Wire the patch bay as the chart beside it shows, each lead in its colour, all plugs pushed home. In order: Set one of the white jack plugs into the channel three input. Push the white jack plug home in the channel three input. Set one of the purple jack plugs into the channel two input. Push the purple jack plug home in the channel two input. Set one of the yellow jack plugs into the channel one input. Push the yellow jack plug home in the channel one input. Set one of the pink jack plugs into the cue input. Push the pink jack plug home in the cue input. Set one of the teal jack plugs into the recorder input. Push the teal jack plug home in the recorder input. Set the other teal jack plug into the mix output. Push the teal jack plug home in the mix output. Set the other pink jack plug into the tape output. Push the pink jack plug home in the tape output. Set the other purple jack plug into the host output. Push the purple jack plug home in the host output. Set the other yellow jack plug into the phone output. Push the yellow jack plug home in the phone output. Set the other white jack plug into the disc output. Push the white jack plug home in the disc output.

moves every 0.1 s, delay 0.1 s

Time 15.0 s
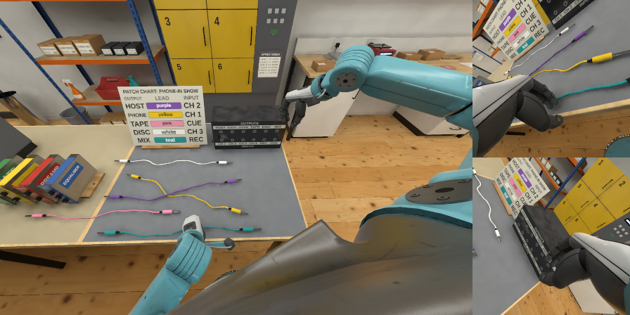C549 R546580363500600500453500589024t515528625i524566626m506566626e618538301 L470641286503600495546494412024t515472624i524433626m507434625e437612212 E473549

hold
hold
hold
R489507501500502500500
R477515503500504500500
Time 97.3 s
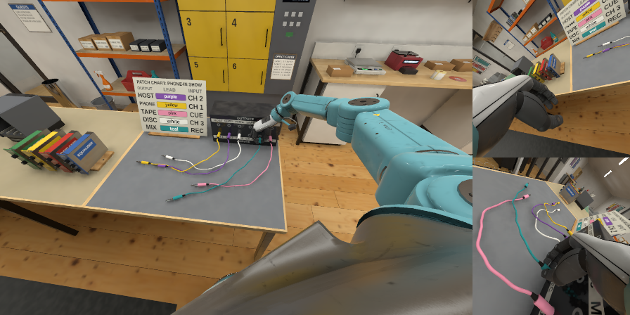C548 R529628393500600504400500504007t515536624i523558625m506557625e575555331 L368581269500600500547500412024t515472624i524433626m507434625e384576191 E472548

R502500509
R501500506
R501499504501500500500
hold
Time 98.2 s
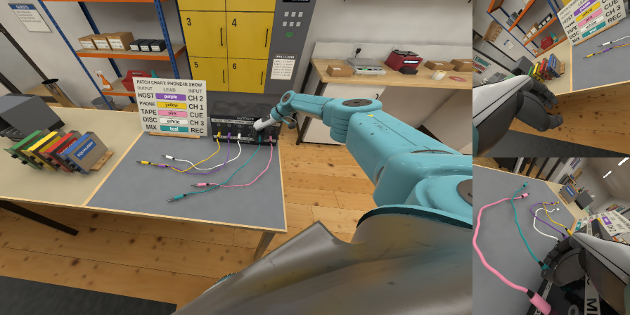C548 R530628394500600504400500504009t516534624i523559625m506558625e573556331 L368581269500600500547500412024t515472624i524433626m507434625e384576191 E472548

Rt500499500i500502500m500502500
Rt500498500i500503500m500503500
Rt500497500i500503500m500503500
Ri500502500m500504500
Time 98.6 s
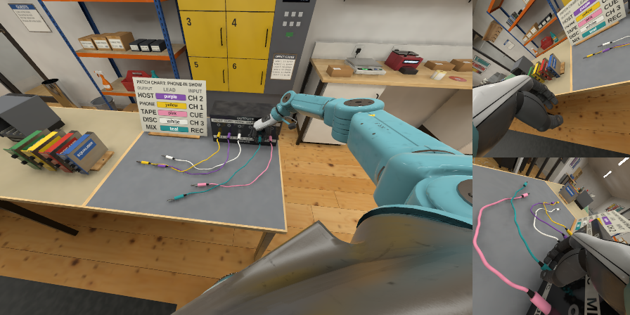C548 R530628394500600504400500504013t515533624i523561625m506560626e573556331 L368581269500600500547500412024t515472624i524433626m507434625e384576191 E472548

hold
Rt500499500i500501500
hold
R500500499500499500500
R500501496504494499500
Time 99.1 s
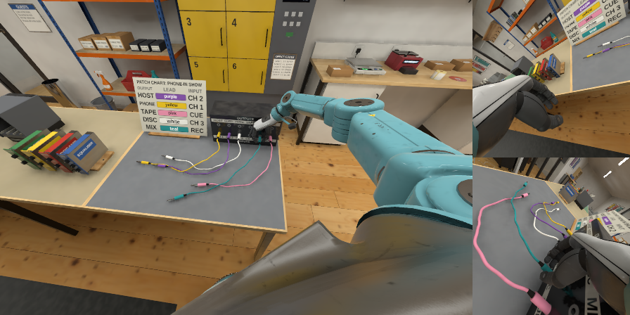C548 R530628394500600504400500504019t515530624i523564625m506564626e573556331 L368581269500600500547500412024t515472624i524433626m507434625e384576191 E472548

R500502492508489497500
R501502490509487496500
R501502490510487496500
R500503490510487496500
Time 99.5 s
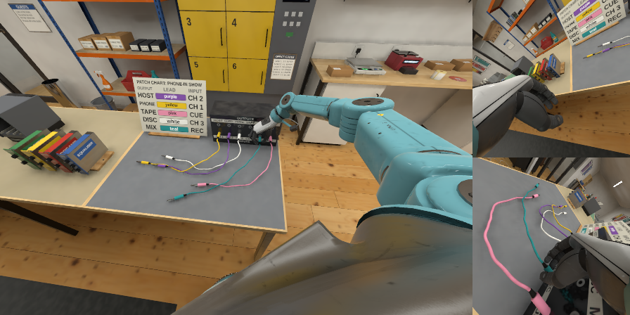C548 R530628392503599514400504491019t515530624i523564625m506564626e578554330 L368581269500600500547500412024t515472624i524433626m507434625e384576191 E472548

R500503490509487497500t500502500i500498500m500497500e512493497
R501502491509487497500t500503499i500499500m500498499
R501502491509487496500t501511497i500495499m500494498
R500501494506492498500t500501500i501500500m500499500
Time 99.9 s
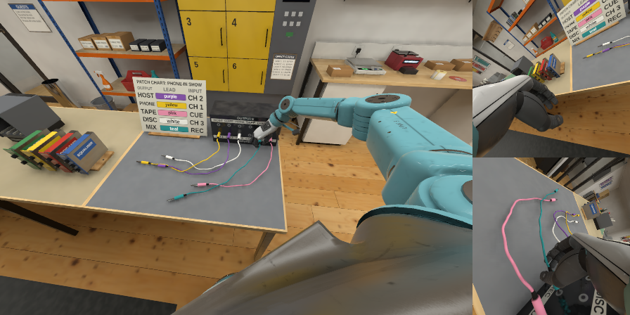C548 R530629388504596529404512473017t515531624i523563625m506562625e584552328 L368581269500600500547500412024t515472624i524433626m507434625e384576191 E472548

Rt500507498i500496499m500496499
Rt499496502i500500501m500502501
Rt500501500i500498500m500498500
Rt500496502i500500501m500499501
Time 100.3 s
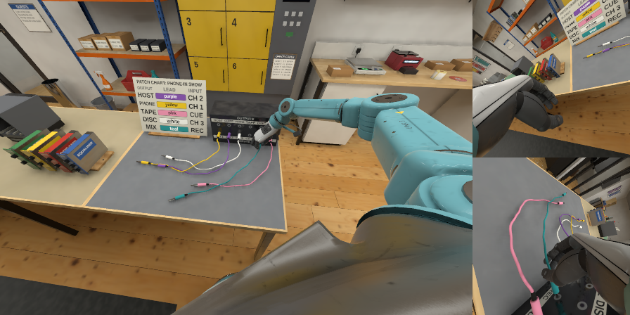C548 R530630387503594534407515467010t515536623i524561625m506560625e586551327 L368581269500600500547500412024t515472624i524433626m507434625e384576191 E472548

Rt500502501i500495500m500496501
Ri500495500m500496500
Rt500505500i500493500m500495500
Rt500505500i500493500m500494500
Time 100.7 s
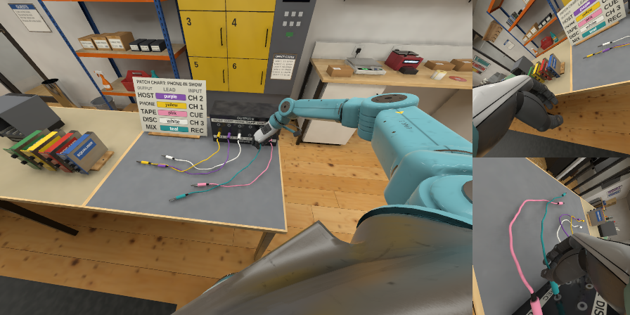C548 R530630387503594534407515467006t515536625i524558626m506556626e586551327 L368581269500600500547500412024t515472624i524433626m507434625e384576191 E472548

Rt500505500i500493499m500499500
Rt500506500i499491498
Rt500508500i499495499m500501499
hold
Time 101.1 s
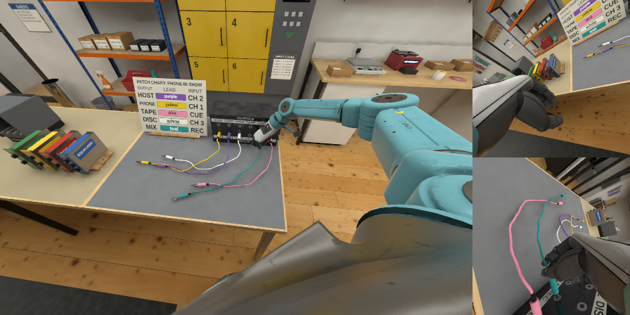C548 R530629387503594534407515467001t515539625i525554627m507555626e586551327 L368581269500600500547500412024t515472624i524433626m507434625e384576191 E472548

Rt501514495i497491497m499491497
Rt502526489i495482493m499484493
R500501501t504533484i494479491m498480491
R501501504
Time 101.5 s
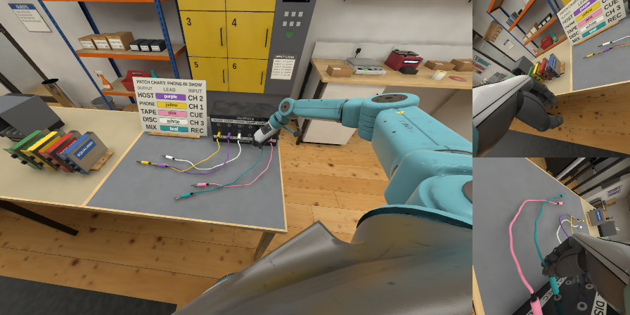C548 R530629387503594534407515467000t515541626i525551626m508555626e586551327 L368581269500600500547500412024t515472624i524433626m507434625e384576191 E472548

R501501506
R502500508t504532485
R502500511
R502500513
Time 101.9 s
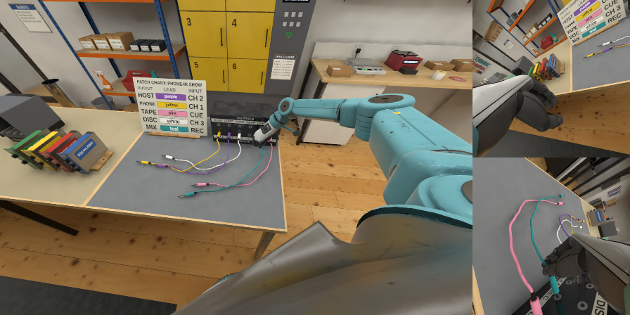C548 R530630388503594533407515467000t515542625i523551626m508555627e585552328 L368581269500600500547500412024t515472624i524433626m507434625e384576191 E472548

R503500514
R503500516
R502501513
R502500512
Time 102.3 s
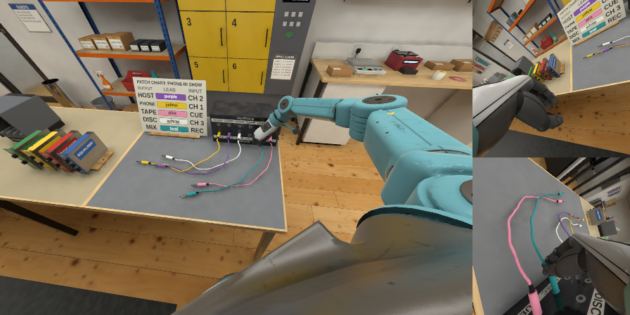C548 R530630390503594533407515466000t515542625i523551626m508555627e582553329 L368581269500600500547500412024t515472624i524433626m507434625e384576191 E472548

R503500513
R503500515
R503500515
R503500515
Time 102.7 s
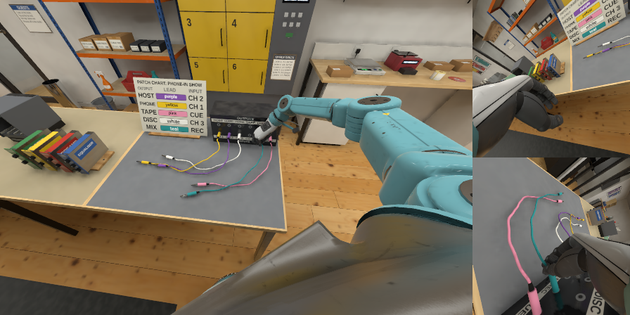C548 R530630392503595532407514466000t515543625i523551626m508555627e580554330 L368581269500600500547500412024t515472624i524433626m507434625e384576192 E472548

hold
hold
R502500506
R501500499
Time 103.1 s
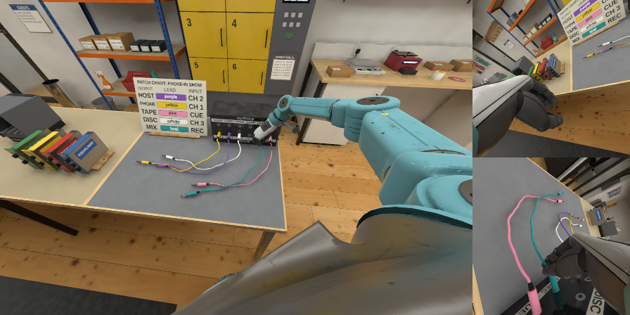C548 R530630392503595532407514466000t515543625i523551626m508555627e580554330 L368581269500600500547500412024t515472624i524433626m507434625e384576192 E472548

R501500500t502521491i498490496m498489494
R501500501t501501497i500504499m499501497
Rt501487499i500512500m500511499
Rt500483499i500516499m500512499
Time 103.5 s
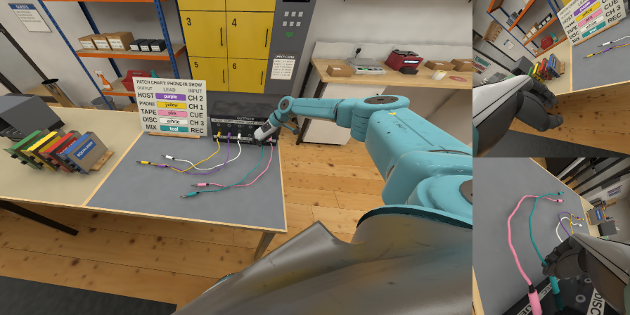C548 R530630390503594534407515467000t515542624i524553626m508556625e583553329 L368581269500600500547500412024t515472624i524433626m507434625e384576191 E472548

R500500501500500500500t499483500i500515499m499511500
R500500500t500492500i500507500m499504500
Rt500499500i500501500
hold
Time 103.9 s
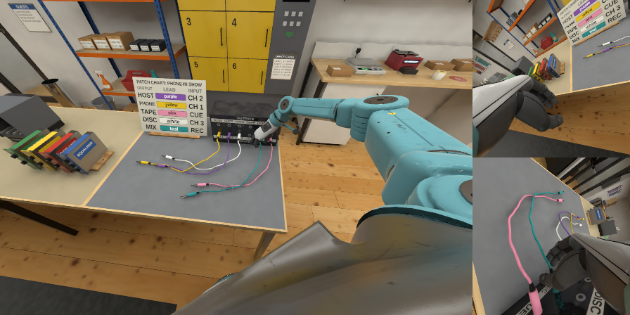C548 R531630390503594534407515467027t515526624i524568625m507567625e583553328 L368581269500600500547500412024t515472624i524433626m507434625e384576191 E472548

Ri500498500
R500499500
R500495498
R500491495
R499486489
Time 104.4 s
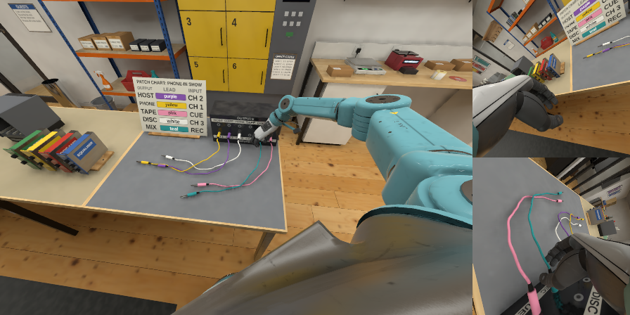C548 R531628390503594534407515467025t515527624i523566625m507567625e583552328 L368581269500600500547500412024t515472624i524433626m507434625e384576191 E472548

R498481485500501500500
R500477488498507500500
R502475493496514501500e514482495
R502476495495517501500
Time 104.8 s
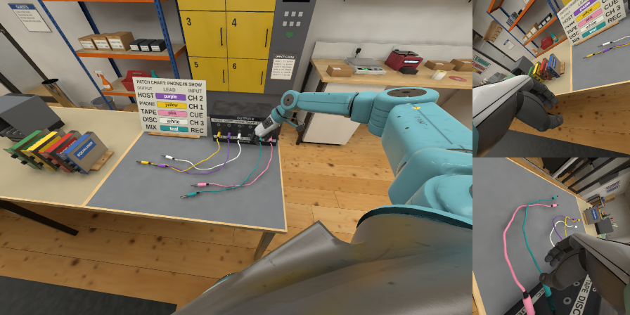C548 R531620385506594532405515474025t515527624i523566625m507567625e590547326 L368581269500600500547500412024t515472624i524433626m507434625e384576191 E472548

R502477496496517501500
R503479496496518502500
R503479496496518502500
R503480496496517502500
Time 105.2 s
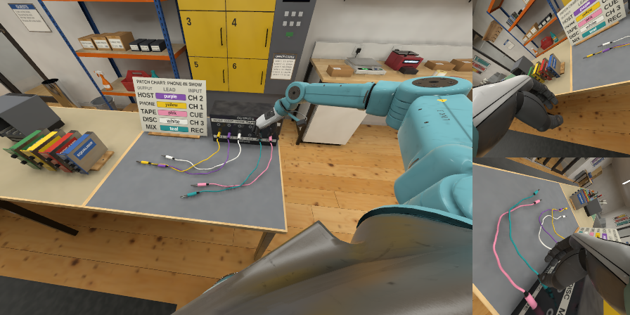C548 R532610383511596524401512499025t515527624i523566625m507567625e595541323 L368580269500600500547500412024t515472624i524433626m507434625e384576191 E472548

R503482495496517502500
R504483494496518503500
R505483493496518503500
R505483493497518503500
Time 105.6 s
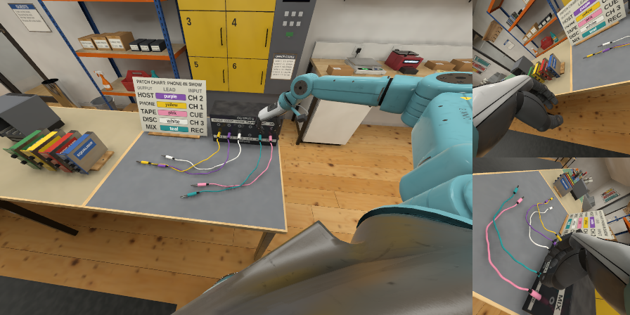C548 R534602380513598516403509524025t515527624i523566625m507567625e600538320 L368581269500600500547500412024t515472624i524433626m507434625e384576191 E472548

R505483493497518503500
R506484492497517503500
R506484491497517504500
R507485490497518504500
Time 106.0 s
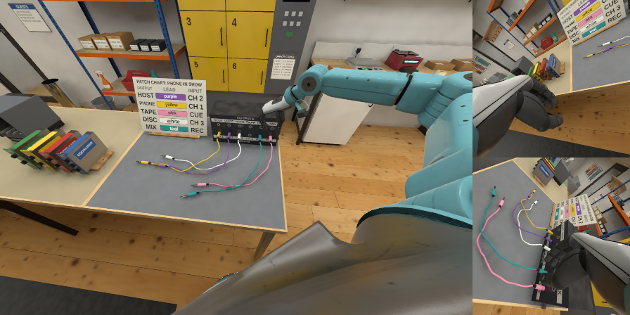C548 R536595376511599508412506548025t515527624i523566625m507567625e605536316 L368581269500600500547500412024t515472624i524433626m507434625e384576191 E472548

R508485490498518504500
R508486489498517504500
R508486488498517504500
R509485486498518504500
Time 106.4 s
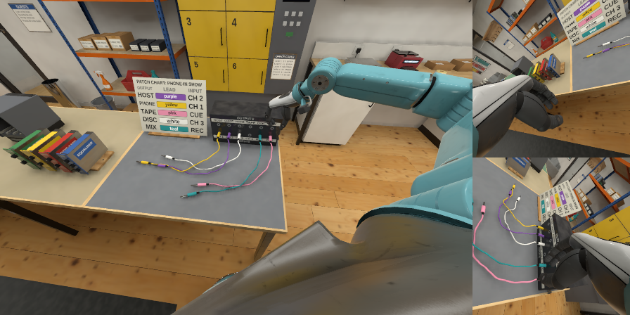C548 R539589372507600503428503569025t515527624i523566625m507567625e610536311 L368580269500600500547500412024t515472624i524433626m507434625e384576191 E472548

R510485485499518504500
R511485485499517504500
R510485485499515504500
R506490491499509502500
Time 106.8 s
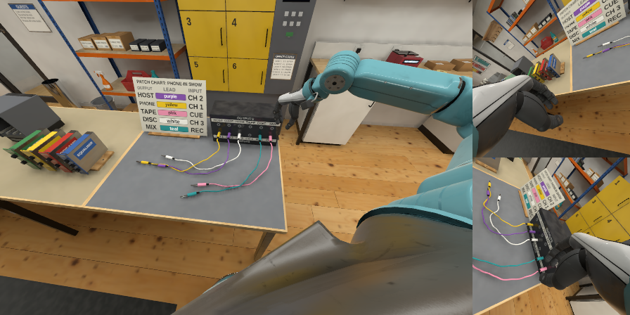C548 R543582365501600500448500585025t515527624i523566625m507567625e616537304 L368580269500600500547500412024t515472624i524433626m507434625e384576191 E472548

R502497497
R500500500
R500500500500500500500
R500500500
hold
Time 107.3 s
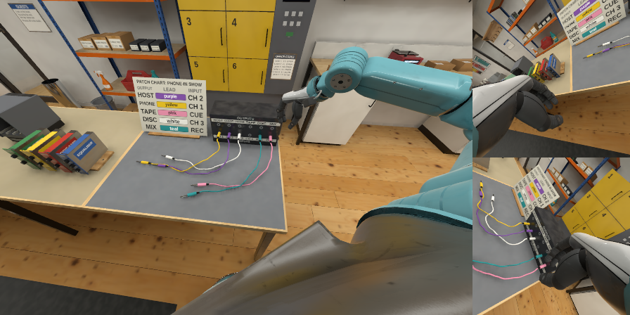C548 R545580363500600500453500588025t515527624i523566625m507567625e617537302 L368581269500600500547500412024t515472624i524433626m507434625e384576191 E472548

hold
B501499495
B501496486
B501493476
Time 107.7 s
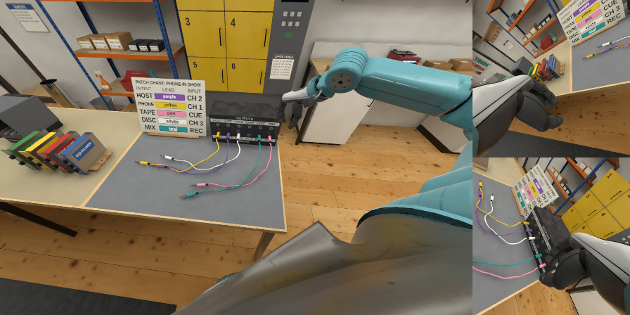C548 R545580364500600500453500588025t515527624i523566625m507567625e617537303 L368581269500600500547500412024t515472624i524433626m507434625e384576190 E472548

B501490466
B502488457
B502486449
B502484442
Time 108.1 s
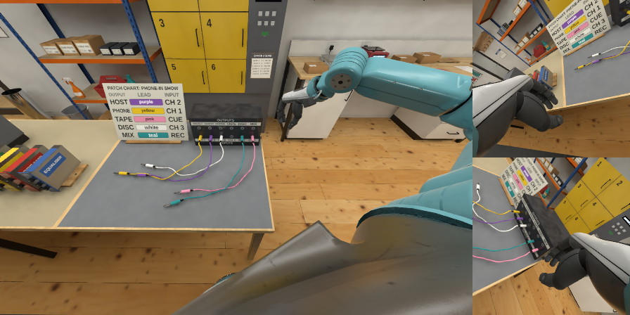C548 R544580364500600500453500588025t515527624i523566625m507567625e615537304 L368581269500600500547500412024t515472624i524433626m507434625e384576188 E472548

B503482436
B503480431
B503479427
B503478424
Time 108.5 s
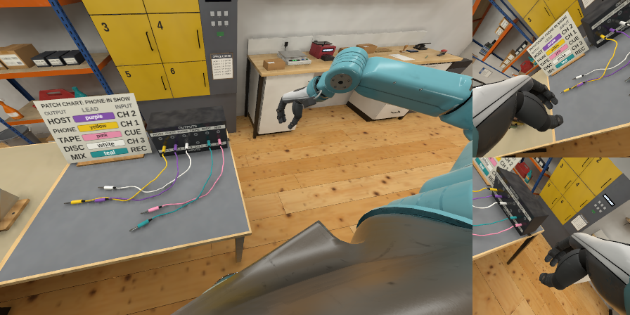C548 R545580363500600500453500588025t515527624i523566625m507567625e614537304 L368581269500600499547499412024t515472624i524433626m507434625e384576186 E472548

B502478423
B502478423
B503479424
B503479426
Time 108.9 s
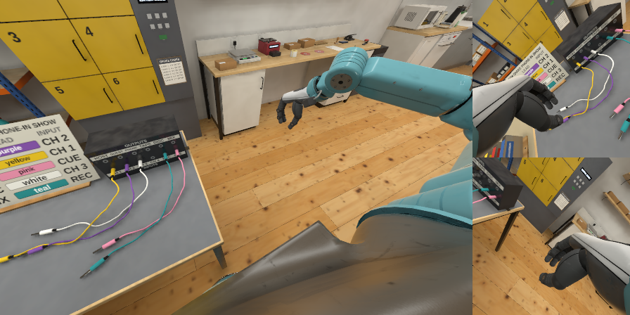C548 R544580363500600500453500588025t515527624i523566625m507567625e614537304 L368580269500600499547499412024t515472624i524433626m507434625e384576186 E472548

B502480430
B502482435
B502484441
B502485448
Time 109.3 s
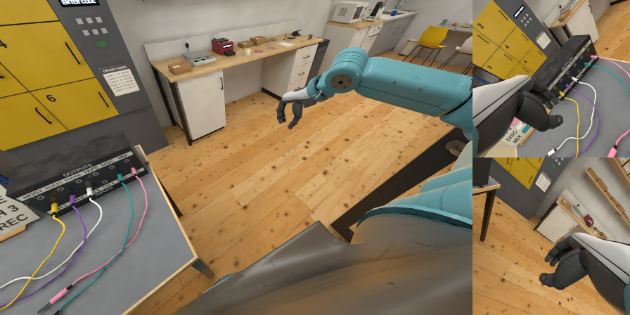C548 R544581363499600500453500588025t515527624i523566625m507567625e614537304 L368580269500600499547499412024t515472624i524433626m507434625e384576187 E472548

B502487456
B502490464
B502493473
B501496484
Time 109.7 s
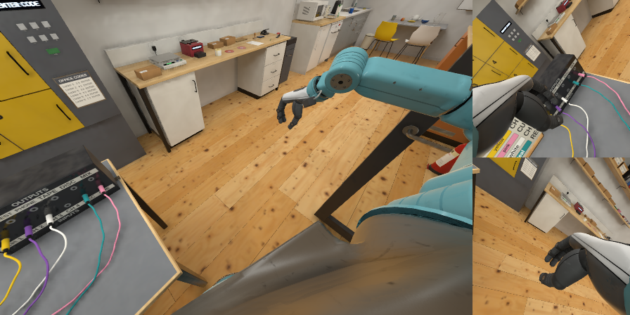C548 R544581363499600500453500588025t515527624i523566625m507567625e616537302 L368580269500600499547500412024t515472624i524433626m507434625e384576189 E472548

B500498494
hold
hold
hold
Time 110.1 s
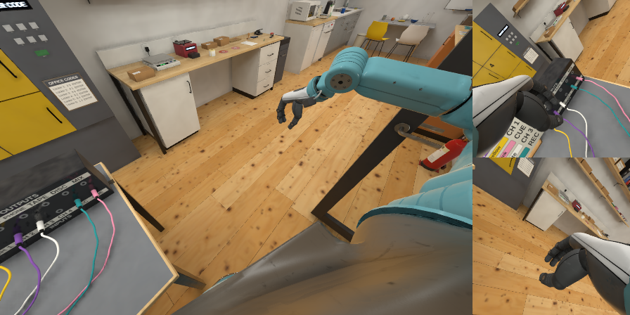C548 R544580363500600500453500588025t515527624i523566625m507567625e617537302 L368580269500600500547500412024t515472624i524433626m507434625e384576191 E472548

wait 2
E501500
E512500
E536500
E566500
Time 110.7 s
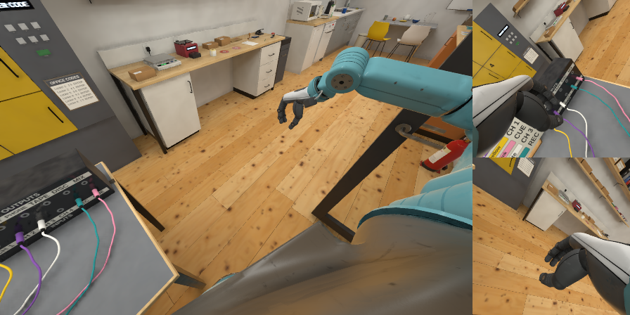C548 R546580363500600500454500589025t515527624i523566625m507567625e618537300 L368580270500600500546500411024t515472624i524433626m507434625e384576192 E473548

E597500
E623500
E642499
E652499
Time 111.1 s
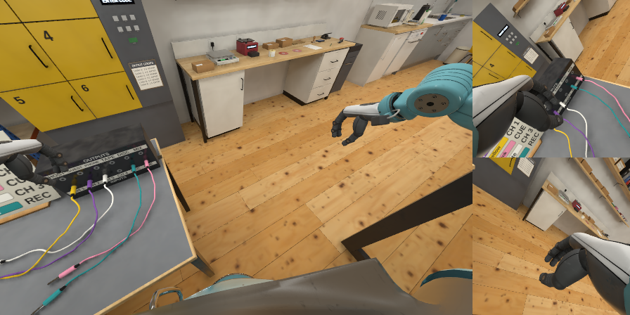C548 R591580338500600500489500599025t515527624i523566625m507567625e635537253 L392581316500600500511500401024t515472624i524433626m507434625e378576238 E494548

E653500
E644500
E627500
E602500
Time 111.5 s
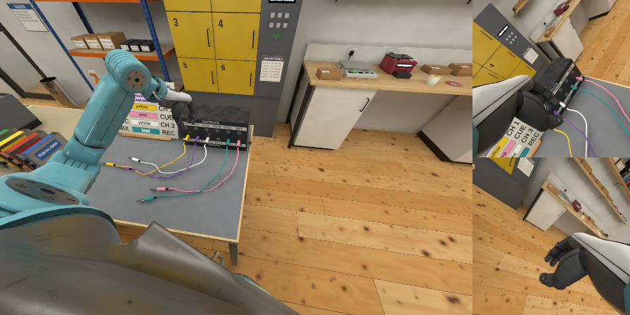C548 R638580259500600500553500585025t515527624i523566625m507567625e620537165 L469581366500600500447500415024t515472624i524433626m507434625e409576313 E533548

E570500
hold
hold
hold
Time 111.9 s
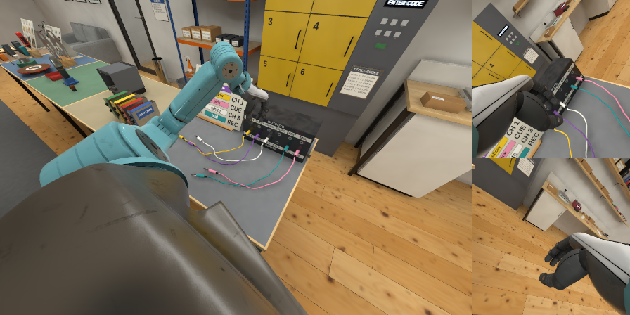C548 R639580208500600500580500560025t515527624i523566625m507567625e589537127 L520581368500600500420500440024t515472624i524433626m507434625e445576341 E554548

hold
hold
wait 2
L491508498500497500500
L481517495500494500500
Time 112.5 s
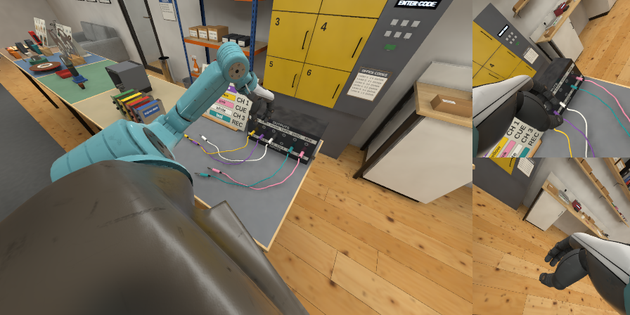C548 R639580205500600500581500558025t515527624i523566625m507567625e587537125 L522581368500600500419500442024t515472624i524433626m507434625e447576342 E555548

L473523493500491500500
L467528491499489501500
L462533490499486501500
L459536489499483501500
